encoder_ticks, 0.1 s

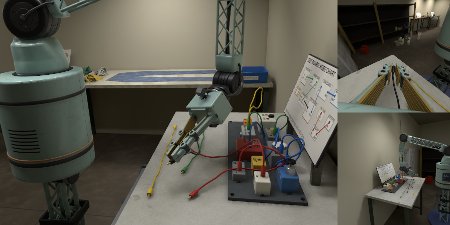R joints 79 67 115 -47 60 16, -94 -475 108, -74 47 -48, 62 76 -22, 12. Torso joints 348. Base. Camera -886 -612 501, 93 18 -31, 17 -98 -5
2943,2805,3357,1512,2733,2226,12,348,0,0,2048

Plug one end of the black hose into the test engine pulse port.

2943,2773,3341,1576,2744,2272,0,348,0,0,2048
